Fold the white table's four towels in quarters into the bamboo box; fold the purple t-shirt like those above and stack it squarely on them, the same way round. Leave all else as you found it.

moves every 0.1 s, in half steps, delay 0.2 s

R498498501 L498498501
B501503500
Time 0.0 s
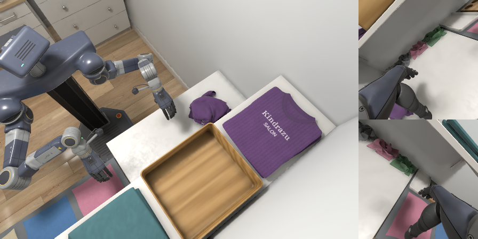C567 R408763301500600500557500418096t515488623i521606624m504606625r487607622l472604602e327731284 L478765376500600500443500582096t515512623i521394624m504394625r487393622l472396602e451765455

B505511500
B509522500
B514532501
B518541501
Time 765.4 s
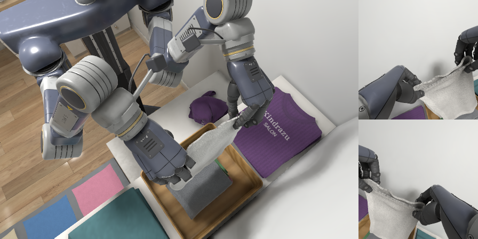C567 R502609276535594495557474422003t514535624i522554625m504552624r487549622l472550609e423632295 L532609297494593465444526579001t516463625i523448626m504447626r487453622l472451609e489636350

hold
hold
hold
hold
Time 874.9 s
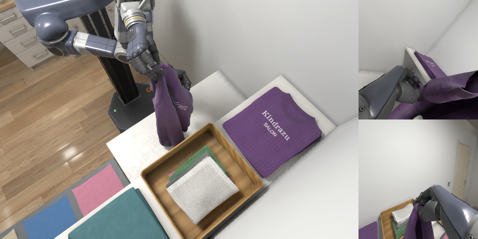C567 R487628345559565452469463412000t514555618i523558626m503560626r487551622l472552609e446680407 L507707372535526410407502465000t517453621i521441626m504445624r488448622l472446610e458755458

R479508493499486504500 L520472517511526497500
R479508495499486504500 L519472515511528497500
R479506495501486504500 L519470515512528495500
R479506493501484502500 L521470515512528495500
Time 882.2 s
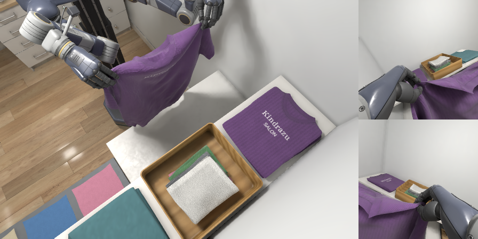C567 R446649353549587500560467427000t513556617i523558626m503560627r487551622l472552609e424677406 L523649407483587454453534582000t517453621i521441626m504445624r488448622l472446610e512688468

hold
hold
hold
R496498501
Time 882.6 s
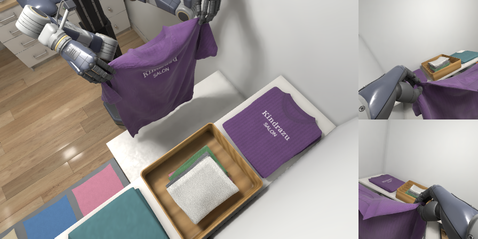C567 R444647356549587499560466428000t513556617i523558626m503560627r487551622l472552609e424677407 L521647410484587453453535581000t517453621i521441626m504445624r488448622l472446610e511687468

hold
hold
hold
hold
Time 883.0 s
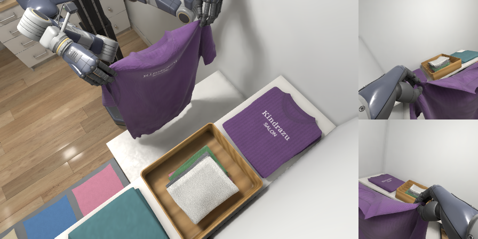C567 R444648356549587500560466427000t513556617i523558626m503560627r487551622l472552609e424676406 L521647409484587453453535581000t517453621i521441626m504445624r488448622l472446610e512687468

hold
hold
hold
hold
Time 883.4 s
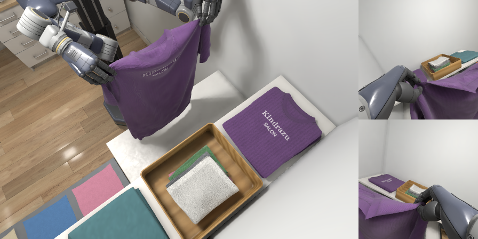C567 R444648356549587500560466427000t513556617i523558626m503560627r487551622l472552609e424677406 L521647409484587453453535581000t517453621i521441626m504445624r488448622l472446610e511687468

hold
hold
hold
hold
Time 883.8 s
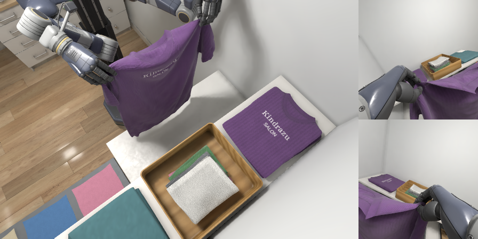C567 R444647356549587500560466427000t513556617i523558626m503560627r487551622l472552609e424676406 L521647410484587453453535581000t517453621i521441626m504445624r488448622l472446610e512687468

hold
hold
hold
hold
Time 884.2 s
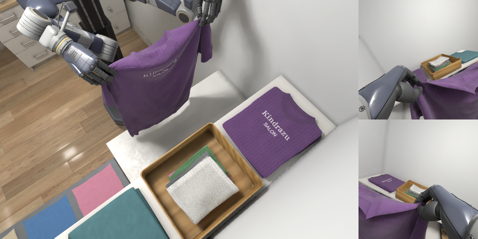C567 R444648356549587500560466427000t513556617i523558626m503560627r487551622l472552609e424677406 L521647410484587453453535581000t517453621i521441626m504445624r488448622l472446610e512687468

hold
hold
hold
hold
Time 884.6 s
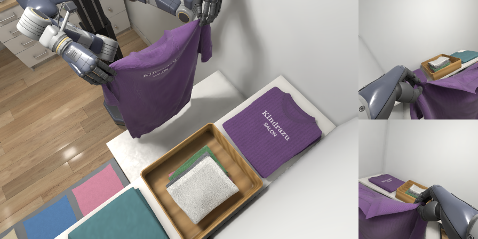C567 R444648356549587500560466427000t513556617i523558626m503560627r487551622l472552609e424677406 L521647410484587453453535581000t517453621i521441626m504445624r488448622l472446610e512687468

hold
hold
hold
hold
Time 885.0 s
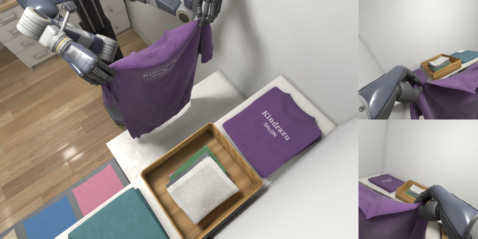C567 R444648356549587500560466427000t513556617i523558626m503560627r487551622l472552609e424677406 L521647410484587453453535581000t517453621i521441626m504445624r488448622l472446610e512687468

hold
hold
hold
hold
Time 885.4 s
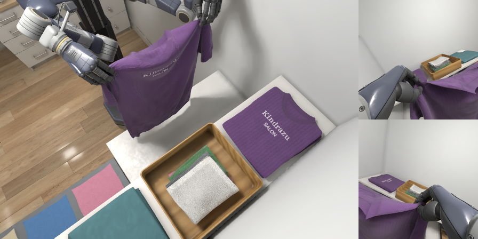C567 R444648356549587500560466427000t513556617i523558626m503560627r487551622l472552609e424677406 L521647410484587453453535581000t517453621i521441626m504445624r488448622l472446610e512687468

hold
hold
hold
hold
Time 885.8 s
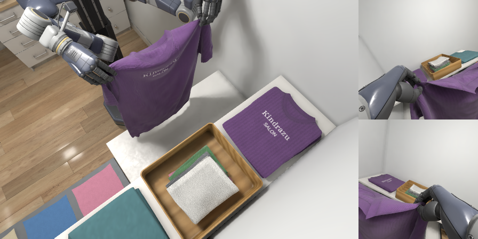C567 R444648356549587500560466427000t513556617i523558626m503560627r487551622l472552609e424677406 L521647410484587453453535581000t517453621i521441626m504445624r488448622l472446610e512687468

B495500500
B483500501
B468500501
B456500502
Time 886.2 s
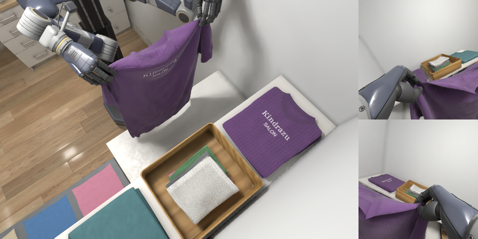C567 R444648356549587500560466427000t513556617i523558626m503560627r487551622l472552609e422676409 L521648410484587454453535581000t517453621i521441626m504445624r488448622l472446610e510687471

B450500502
B452500502
B462500501
B477500501
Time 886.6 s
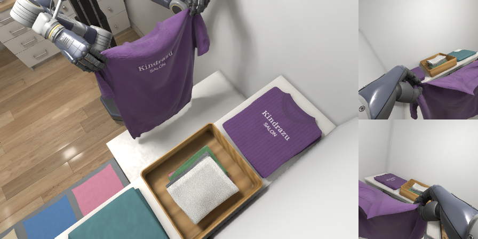C567 R432647375550587500560465428000t513556617i523558626m503560627r487551622l472552609e411676426 L509646429485587453453535581000t517453621i521441626m504445624r488448622l472446610e498687488

hold
hold
hold
hold
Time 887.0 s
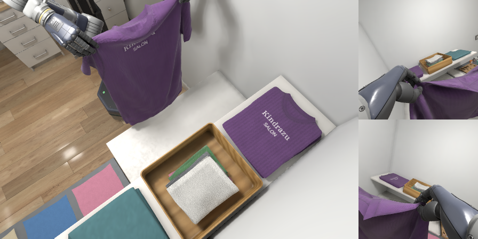C567 R428647382549587500560465428000t513556617i523558626m503560627r487551622l472552609e408677431 L504647436485587453453535581000t517453621i521441626m504445624r488448622l472446610e495688493

hold
hold
hold
hold
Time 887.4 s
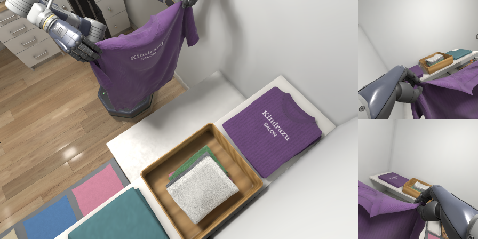C567 R429648380549587500560466428000t513556617i523558626m503560627r487551622l472552609e408676431 L505647435484587453453535581000t517453621i521441626m504445624r488448622l472446610e495687493

hold
hold
hold
hold
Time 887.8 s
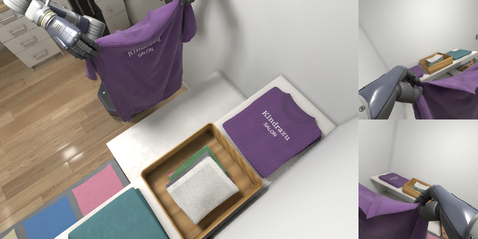C567 R429648380549587500560466428000t513556617i523558626m503560627r487551622l472552609e408677431 L505648434484587453453535581000t517453621i521441626m504445624r488448622l472446610e495687493

hold
R493502502498500500500 L495502503
R494512499 L494512499499500498500e505514512
R491526496497500497500 L491526496497500497500e507532520
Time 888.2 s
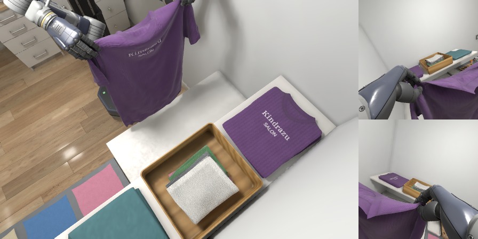C567 R428647381549587500560466428000t513556617i523558626m503560627r487551622l472552609e408677431 L505647435484587453453535581000t517453621i521441626m504445624r488448622l472446610e495688493

R486536497495502497500 L486534497495500497500e501546515
R482542498493502496500 L484542496493498496500e494556509
R478548497493500496500 L483550496493498494500
R479552495493500496500 L481552495493500494500
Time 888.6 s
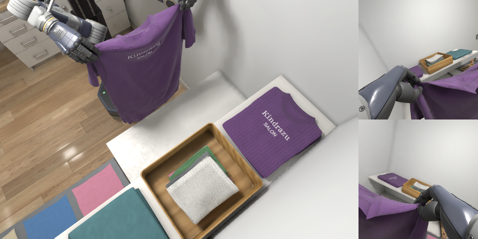C567 R427654379551586496559462429000t513556617i523558626m503560627r487551622l472552609e409685432 L503654434487586450453539580000t517453621i521441626m504445624r488448622l472446610e495697497

R479552495493502496500 L481550493493500494500
R479552495493502496500 L481552493495500495500
R481552495491502496500 L481552495495500495500
R481552495491502496500 L483552496493498494500
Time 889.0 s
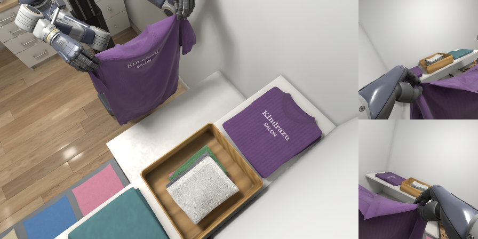C567 R423666378554584491557456431000t513556617i523558626m503560627r487551622l472552609e408696433 L500666432491584446454545577000t517453621i521441626m504445624r488448622l472446610e491711498

R482550498493500496500 L483550496493498496500
R483546496495500497500e496538517 L484544496495500497500
R484540496495502497500 L484538496495500495500
R488526497 L488528497
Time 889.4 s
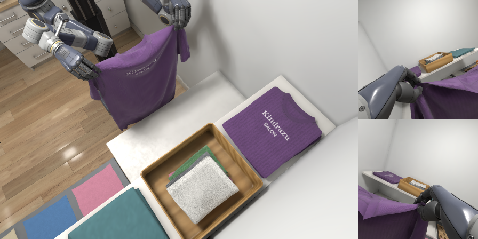C567 R420676377556581486555451433000t513556617i523558626m503560627r487551622l472552609e407705436 L497676431494581442455549574000t517453621i521441626m504445624r488448622l472446610e486722500

R492514500496500499500 L492516500498500500500
R494506501 L496506501498500500500
hold
hold
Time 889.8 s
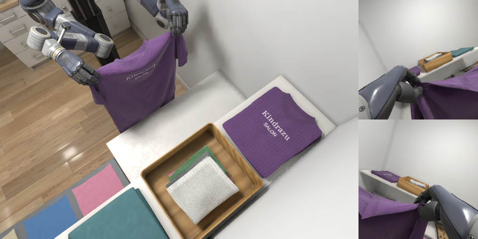C567 R418683376558580483553447434000t513556617i523558626m503560627r487551622l472552609e406711439 L495683430496580440456552573000t517453621i521441626m504445624r488448622l472446610e481730503

hold
hold
R498498501
R500498502 L500496502
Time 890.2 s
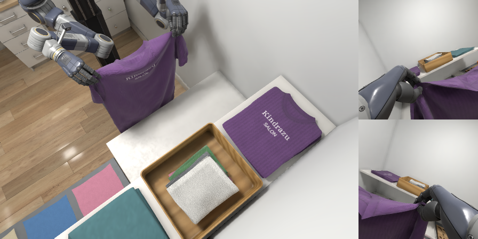C567 R418683376558580483553447434000t513556617i523558626m503560627r487551622l472552609e406711439 L495683430496580440456553573000t517453621i521441626m504445624r488448622l472446610e481730503

hold
hold
hold
hold
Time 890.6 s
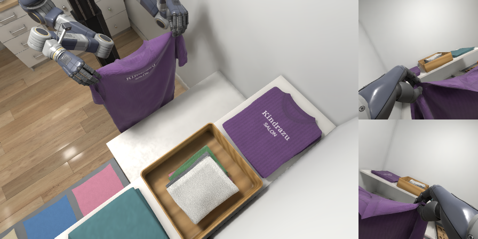C567 R418683376558580483554447434000t513556617i523558626m503560627r487551622l472552609e406711439 L496683430496580440456553573000t517453621i521441626m504445624r488448622l472446610e481730502

hold
hold
hold
hold
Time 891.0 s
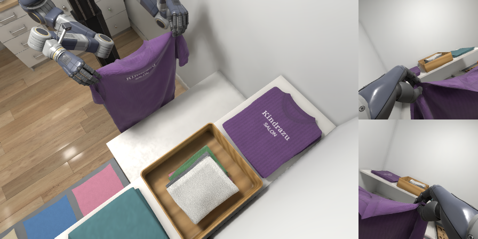C567 R418683376558580483554447434000t513556617i523558626m503560627r487551622l472552609e406711439 L496683430496580440456553573000t517453621i521441626m504445624r488448622l472446610e481730502

hold
hold
hold
hold
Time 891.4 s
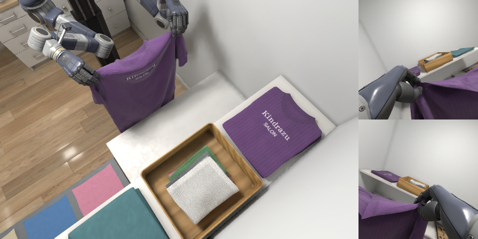C567 R418683376558580483554447434000t513556617i523558626m503560627r487551622l472552609e406711439 L496683430496580440456553573000t517453621i521441626m504445624r488448622l472446610e481730502

hold
Re488516491
Re467538473
Re451550463
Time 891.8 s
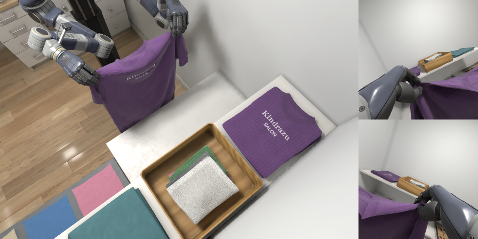C567 R418683376558580483554447434000t513556617i523558626m503560627r487551622l472552609e405713438 L496683430496580440456553573000t517453621i521441626m504445624r488448622l472446610e481729503

Re444550459
Re442544461
Re439538462
Re437534464 L497498503
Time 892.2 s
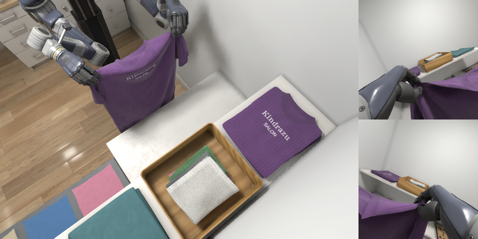C567 R418683376557580483554447434000t513556617i523558626m503560627r487551622l472552609e397721432 L496683430496580440456553573000t517453621i521441626m504445624r488448622l472446610e481730503

Re436530466
Re434524467
Re437518470
Re459510482
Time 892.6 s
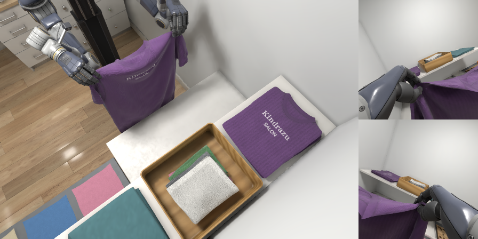C567 R418683376557580483554447434000t513556617i523558626m503560627r487551622l472552609e383728423 L496683430496580440456553573000t517453621i521441626m504445624r488448622l472446610e481730503

R497498503
hold
hold
hold
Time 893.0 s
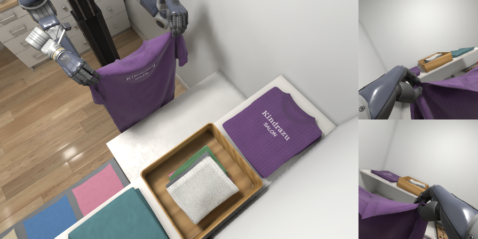C567 R418683375557580483553447434000t513556617i523558626m503560627r487551622l472552609e374730419 L495683430496580440456553573000t517453621i521441626m504445624r488448622l472446610e481730503

hold
hold
R498504501e500506500 L498504501e502506500
R498516501e500518500 L498516501e502518500
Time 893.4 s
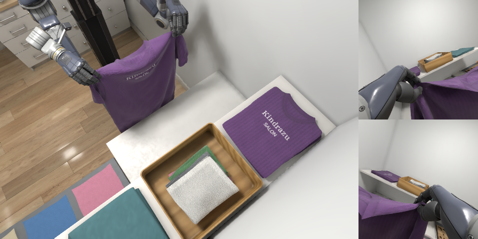C567 R418683376558580483553447434000t513556617i523558626m503560627r487551622l472552609e374730419 L496683430496580440456553573000t517453621i521441626m504445624r488448622l472446610e481730503

R498532501e500534500 L500532502e500532500
R498544501e499546504 L500544502e496544501
R498548501e497550505 L498548501e493550502
R498542501e497544503 L497544503e498544501
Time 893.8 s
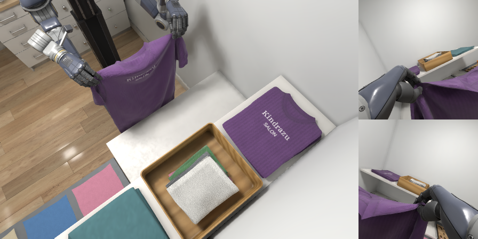C567 R418688376558580483553447434000t513556617i523558626m503560627r487551622l472552609e374737419 L496688430496580440456553573000t517453621i521441626m504445624r488448622l472446610e481736503

R498538501e500542502 L497540503e500542500
R497536503e500538500 L497536503e500538498
R497534503e502536499 L498532501e503534497
R498524501e504528491 L498522501e510526494
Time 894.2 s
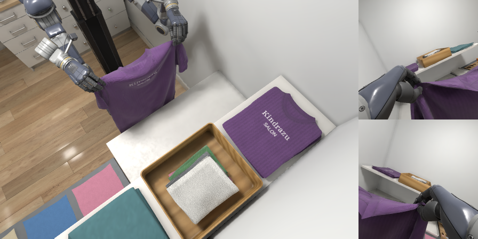C567 R418698376558580483553447434000t513556617i523558626m503560627r487551622l472552609e374747420 L496699430496580440456553573000t517453621i521441626m504445624r488448622l472446610e480746503

hold
hold
hold
L497500503
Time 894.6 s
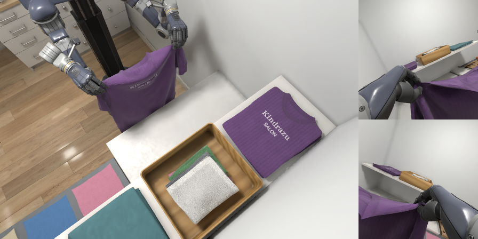C567 R418703375558580483553447434000t513556617i523558626m503560627r487551622l472552609e374750419 L496703430496580440456553573000t517453621i521441626m504445624r488448622l472446610e482749503

hold
hold
hold
B503500500
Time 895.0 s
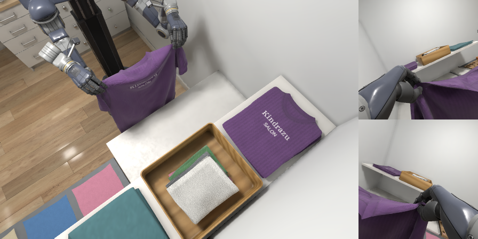C567 R418703376558580483553447434000t513556617i523558626m503560627r487551622l472552609e374750419 L496703430496580440456553573000t517453621i521441626m504445624r488448622l472446610e481749503

B512500500
B524500499
B536500499
B543500499
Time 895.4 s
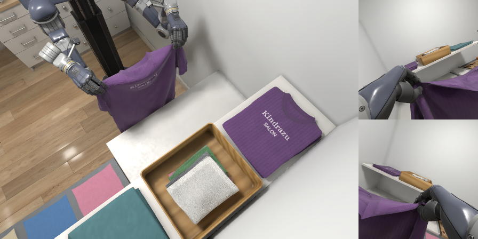C567 R419702374558580482553447434000t513556617i523558626m503560627r487551622l472552609e377750415 L497702428496580439456553573000t517453621i521441626m504445624r488448622l472446610e484750498

B545500499
B541500499
B534501499
B524500499
